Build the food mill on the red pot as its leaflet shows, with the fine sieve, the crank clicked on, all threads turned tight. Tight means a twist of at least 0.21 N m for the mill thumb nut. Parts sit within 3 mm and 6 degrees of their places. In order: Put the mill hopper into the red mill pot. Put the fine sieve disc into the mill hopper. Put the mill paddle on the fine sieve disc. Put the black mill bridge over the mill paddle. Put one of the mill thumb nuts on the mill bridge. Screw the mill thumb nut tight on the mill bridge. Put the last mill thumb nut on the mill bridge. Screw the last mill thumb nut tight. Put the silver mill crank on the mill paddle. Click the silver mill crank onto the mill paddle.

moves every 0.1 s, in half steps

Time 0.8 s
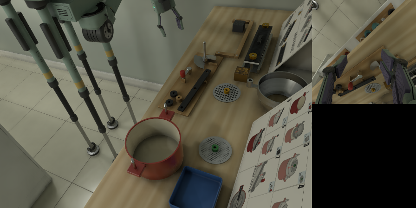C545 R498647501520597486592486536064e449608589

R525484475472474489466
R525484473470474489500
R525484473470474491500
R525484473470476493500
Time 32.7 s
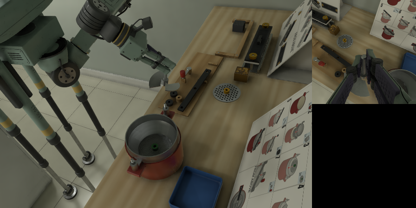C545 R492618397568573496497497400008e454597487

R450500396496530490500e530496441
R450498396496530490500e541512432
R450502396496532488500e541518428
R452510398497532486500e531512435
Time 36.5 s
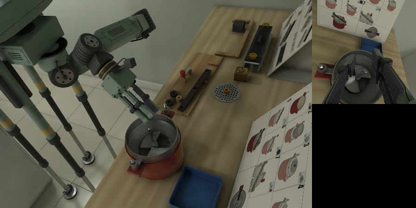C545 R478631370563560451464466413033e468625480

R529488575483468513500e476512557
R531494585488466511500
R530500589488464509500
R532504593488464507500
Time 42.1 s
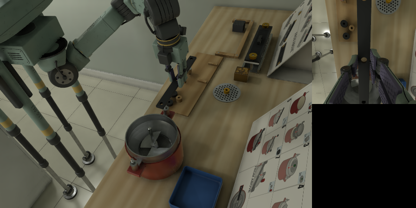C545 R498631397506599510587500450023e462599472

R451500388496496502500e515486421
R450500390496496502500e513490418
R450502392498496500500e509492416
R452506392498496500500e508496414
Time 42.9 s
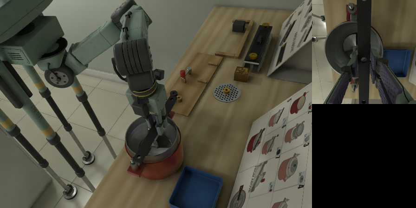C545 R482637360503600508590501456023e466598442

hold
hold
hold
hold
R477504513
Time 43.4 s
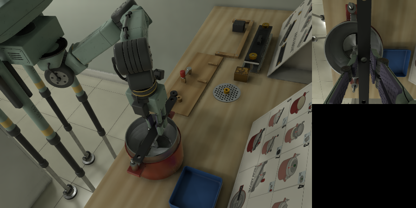C545 R482637360503600507590500456023e466598442

R457510522500502500500
R463514520
R484516509
R498520500e500500502
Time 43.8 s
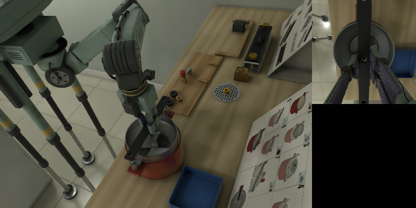C545 R476640364504600507589500455023e466598447

R500520498e500502500
R498524500
R500528500
R500524500
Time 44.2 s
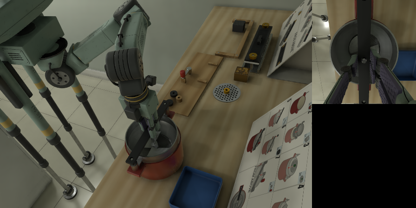C545 R475645363503600507589500455023e467600448

R500514500
R500508502
R502508502500500500516
hold
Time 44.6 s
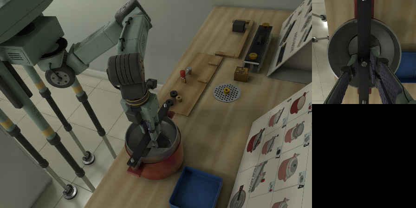C545 R476647364503600507589500455025e468601448

R500504500
hold
hold
hold
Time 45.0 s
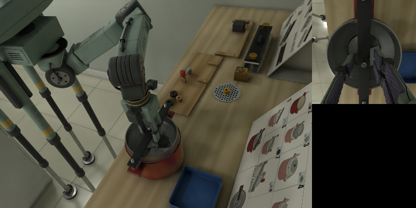C545 R476648364503600507589500455039e468602448

R500460506496496498500e490478508
R502424512492490496500e489478518
R503418524484482493500e494492540
R504442538476476491500e495504568
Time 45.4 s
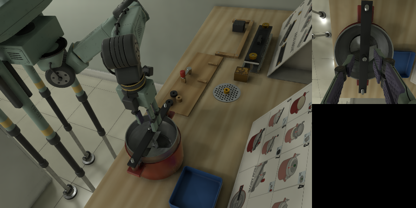C545 R476636366506600502592495461039e466599452

R508464554472472491500e486506598
R507476568472472491500
R507488578472472491500
R509496584472472491500
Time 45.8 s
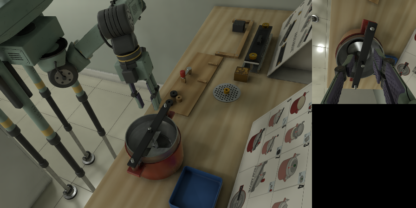C545 R477631379515598484597483482039e463601474

R508500588472472491500e459538624
R508500590474472491500e449540620
R508502590474472491500e443550616
R510508591472472491500e437564610
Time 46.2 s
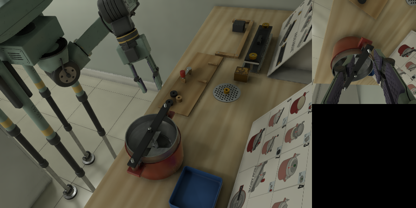C545 R479631397526591469596474506039e453610499

R510516589470472491500e432576603
R508522586472472491500e426586597
R509530582472474491500e423594583
R509538582472474491500e415606575
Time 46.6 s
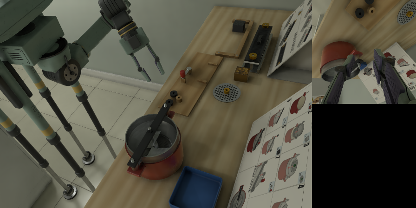C545 R480635415540581458591471530039e438628519

R508546586476472493500
R508554592480470497500
R508558596482470507500e402594536
R506558592485472515500e411580526
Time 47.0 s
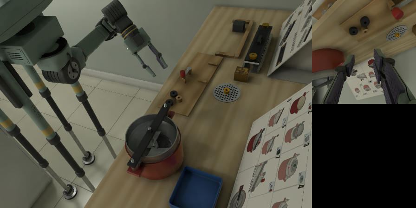C545 R482645434551573454582476552039e418650530

R504536560492484512500e445544512
R501516524498494506500
hold
hold
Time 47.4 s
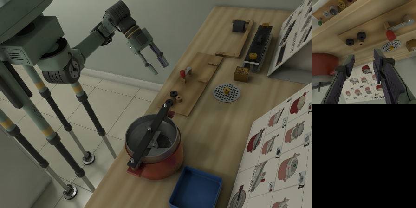C545 R482650441550574455579483559039e411656531

R512512493511498512500
R521526483521498523500
R527532475527500529500
R525532475527500529500
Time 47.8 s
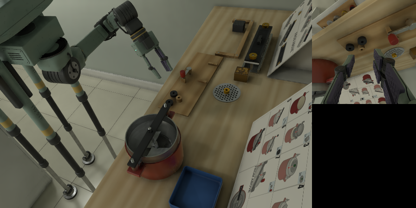C545 R486654438540585464581487558039e421646529

R525532475527500529500
R523532477527500529500e574432457
R523534479527500529500
R519534483527500529500
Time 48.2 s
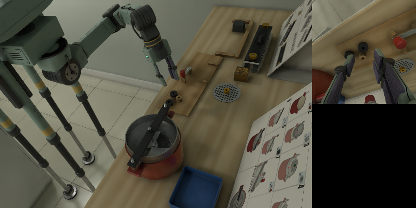C545 R491661434520596481583493556039e437632520

R515538487527500529500
R508542490527500527500e552458448
R504548494519500519500e527460467
R500550498510500510500e513480483
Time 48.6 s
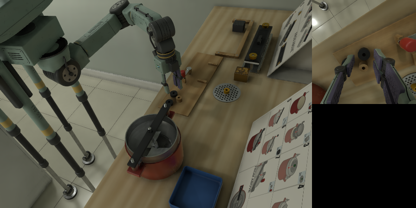C545 R493670432502600498584499555039e448624510

R500542500504500504500e504500496
R500526500500500500460
R500514500
R500506500
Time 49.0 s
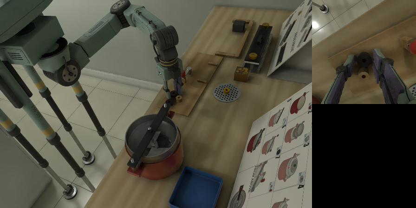C545 R493676432500600500584500555033e448625510

hold
hold
R500480500
R500458500500498500500
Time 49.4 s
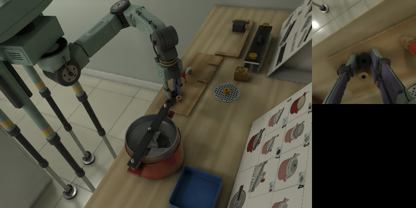C545 R493675432500600500584500555028e448625510

R500432500500488500500
R500420498502478500500e496450488
R500414490500468500500e497442482
R499422480500464500500e501444476
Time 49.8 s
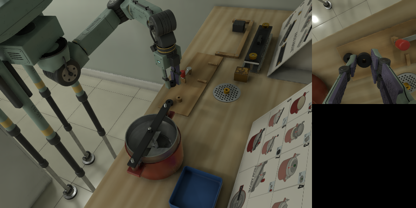C545 R493660431500600500575500566028e447616507

R499426468500462500500e507446466
R498434456500464500500e512448458
R498442444500464500500e516452453
R497446434500462500500e518450445
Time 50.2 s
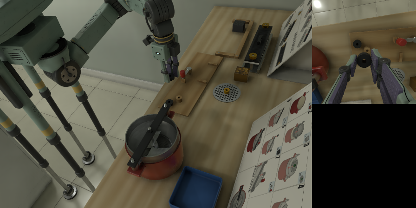C545 R493646422501600500555500584028e450605499

R497452428500462500500e522460441
R497454426498462500500e533480437
R499460424498462500500e533484435
R497468422500462500500e533490433
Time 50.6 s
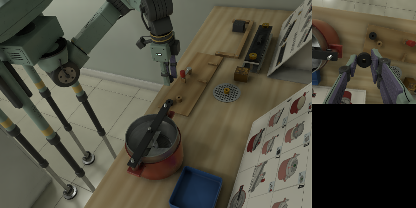C545 R492636407500600500530500595028e455599486

R497480424500462500500e533498433
R497494426500462500500
R499512436500464500500
R498522444498466498500e518504461
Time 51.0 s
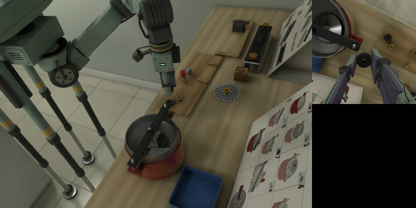C545 R492634392500600501504499600028e461598473

R497518466498478498500e513510479
hold
hold
R500500500500500500500
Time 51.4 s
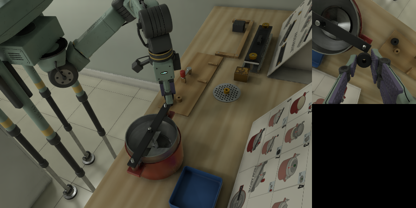C545 R491637388501600500494500600028e463599471

R498502500
R484508499
R470512499
R476516499
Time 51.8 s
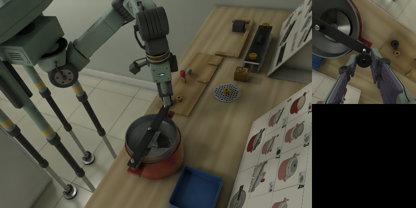C545 R488638388501600500494500600028e462599471

R490516500
R498518500
R500518500
R500516500
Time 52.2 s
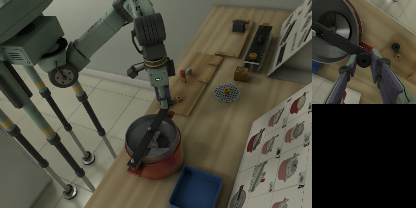C545 R487642388501600500494500600028e463601472

R500516500500506502500
R500510500500542500500e510518500
R500504500500584500500e514528501
R500502500500608500500
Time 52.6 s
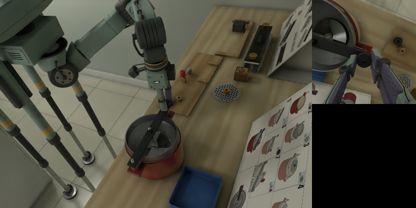C545 R487644388501600500523500597028e465604473

R500502500500608502500e518540495
R500502500500608502500
R500502500500612500500e506514500
R500502500500612500500e502504502
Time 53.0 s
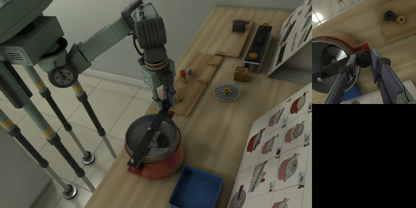C545 R487644388500600500584500554028e468611471

R500502500500612500500e498496502
R500502500500610500500e500502500
R500502500500612500500e502506500
R500502500500610500500e500498500
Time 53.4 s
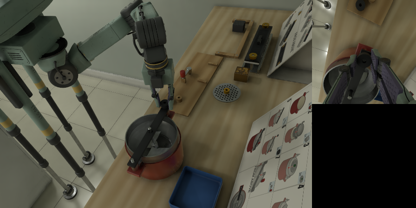C545 R487644388500600500598500478028e468611472

R500502500500610500500e502504498
R500502500500612500500e498496500
R500502500500610502500e502504498
R500502498500612500500e500498500
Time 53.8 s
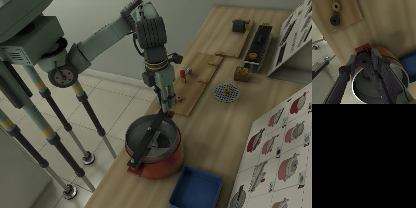C545 R487644388500600500554500416028e468611472

R500502498500610500500e500500498
R500502498500610500500e502504498
R500502498500610500500e500498498
R500502498500612500500e502504498
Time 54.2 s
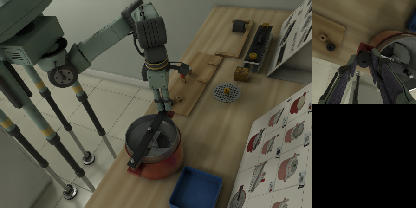C545 R487644388500600500479500402028e468611471

R500502498500610500500e498496500
R500502498500610500500e502504498
R498502498500604500510
R498502498500566500509e508518494
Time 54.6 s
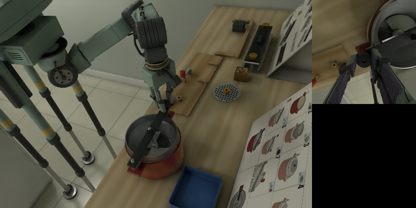C545 R487644388500600500417500445029e469612471

R498500500500514500500
R500498502500454500500e492480506
R500498500500410500500
R502500500500390500500e482460507
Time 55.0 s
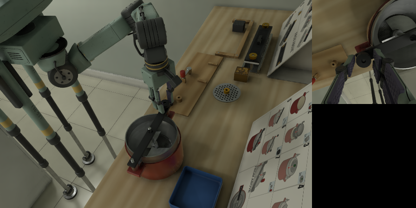C545 R487644388500600500430500429037e468610471

R500500500500386500500
R500500502500384500500e478458507
R500500500500386500500
R500500500500386500500e492486502
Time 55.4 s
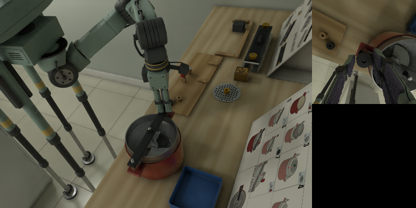C545 R487644388500600500503500400037e464602473

R500498500500386500500
R500500500500386500500e502502500
R500500500500386500500
R500500498500384500500e504506500
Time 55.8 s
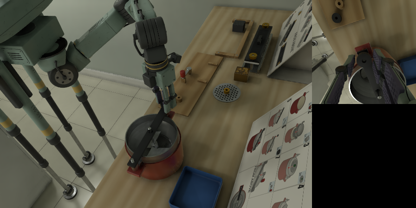C545 R487644388500600500575500434037e463602473

R500500500500386500500e504510500
R500500500500386500500e502506500
R500500502500386500500e500502500
R500498500500384500500e500498500
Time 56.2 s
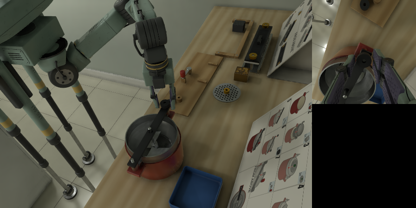C545 R487644388500600500600500508037e464602473

R500500500500386500500e502502500
R500502500500384500500
R500502500500386500500e500500500
R500500500500386500500e500500500
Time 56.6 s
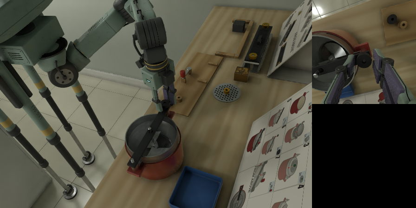C545 R487644388501600500563500578037e463602473

R500500500500386502500e502504498
R500500500500384500500e498498500
R500500500500384500500e504508500
R500500500500386500500
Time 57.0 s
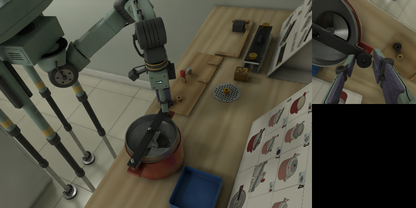C545 R487644388500600500487500599037e464602473

R500500500500386500500e502504500
R500498500500386500500
R500500500500386500500e502506500
R502500500500386500500
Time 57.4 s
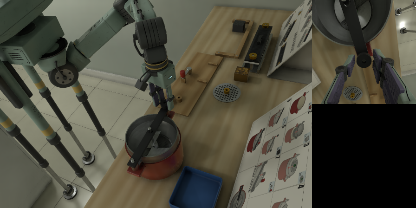C545 R487644388500600500420500560037e463602473

R500502500500392500482
R500500500500426500500
R498498500500466500500
hold
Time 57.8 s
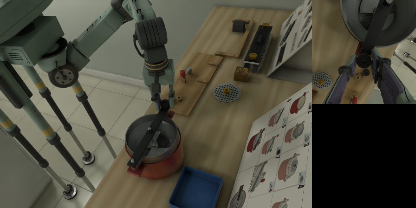C545 R487644388500600500400500510029e462599473

hold
hold
hold
R498500500500546500500
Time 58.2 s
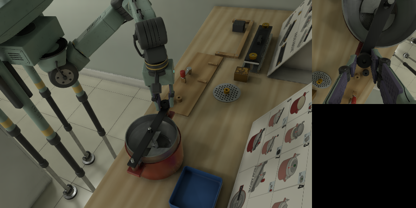C545 R487644388500600500400500509028e462599473

R498500500500590500500
R500500502500614500500e524544497
R500500502500618500500
R500500502500616500500e518536495
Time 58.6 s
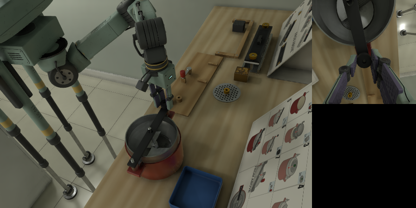C545 R487644388501600500430500571028e466607472

R500500500500616500500
R500500500500616500500e504510498
R500500500500616500500e502504498
R500500500500618500500e498496502
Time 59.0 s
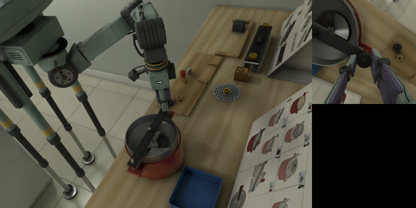C545 R487644388500600500504500600028e468610472

R502500500500614500500e500500500
R502500500500616500500e498496502
R502500500500614500500e500500500
R502500500500618500500e502504498
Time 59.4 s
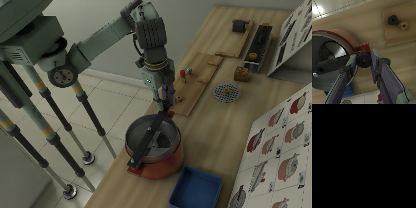C545 R487644388500600500576500565028e468610472

R500500500500614500500e500500500
R500500498500616500500e502506498
R500500498500616500500e498496500
R500500498500616500500e500500500
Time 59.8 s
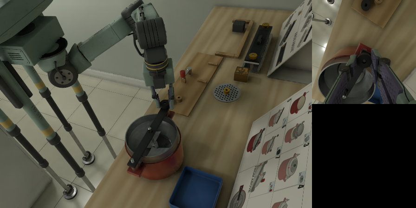C545 R487644388500600500600500490028e468611471

R500500498498616500500e498494502
R500500498498614500500e502504500
R500500498500616500500e500500500
R500500498500618500500e502504498
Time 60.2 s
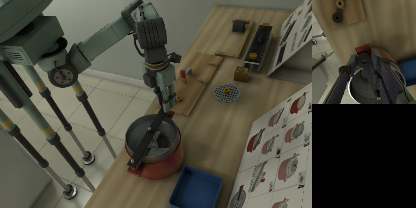C545 R487644388500600500561500421028e468611472

R498500498500616500500e498494500
R498500498500616500500e498496500
R498500498500616500500e502504498
R498500498500616500500e500500500
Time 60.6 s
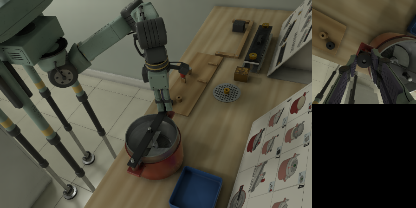C545 R488644388500600500485500401028e468611471

R498500500500616500500e504508498
R498500500500614500500e506514496
R498500500500608500510e500502500
R498500500500568500509
